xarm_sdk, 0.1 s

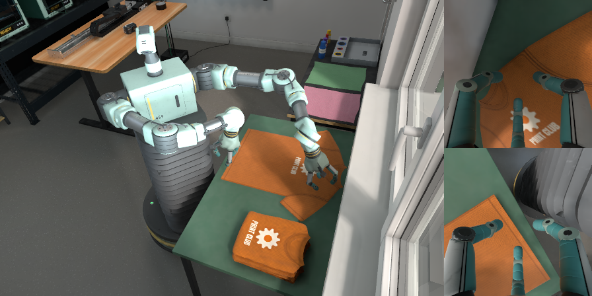R 327 167 66, -15 -14 -98, -94 31 10, 59, tips 0 -38 146, 32 19 147, -32 19 147. L 639 448 57, 25 23 -94, 23 -96 -17, 59, tips 0 37 146, 32 -19 146, -32 -19 147. Base. Camera 1298 -212 1094, -69 26 -68, 42 90 -9
right.set_servo_cartesian([326.8, 167.4, 66.1, 173.9, -10.5, -107.2])
right.set_gripper_position(353)
right.move_thumb(0.0, -37.6, 146.4)
right.move_index(32.3, 19.0, 146.9)
right.move_middle(-32.3, 19.0, 146.9)
left.set_servo_cartesian([638.5, 447.7, 56.6, -169.6, -17.1, 10.5])
left.set_gripper_position(351)
left.move_thumb(0.0, 37.4, 146.3)
left.move_index(32.1, -19.0, 146.1)
left.move_middle(-32.4, -18.5, 146.6)
base.move(0.0, 0.0, 0.0)

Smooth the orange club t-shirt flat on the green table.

right.set_servo_cartesian([325.7, 168.3, 45.8, 173.9, -10.4, -107.2])
right.set_gripper_position(355)
right.move_thumb(0.0, -37.9, 146.4)
right.move_index(32.6, 19.3, 146.9)
right.move_middle(-32.6, 19.3, 146.9)
left.set_servo_cartesian([653.5, 461.8, 42.6, -169.6, -17.4, 10.4])
left.set_gripper_position(353)
left.move_thumb(0.0, 37.6, 146.3)
left.move_index(32.4, -19.3, 146.1)
left.move_middle(-33.0, -18.9, 145.8)
base.move(-0.1, 0.0, 0.0)
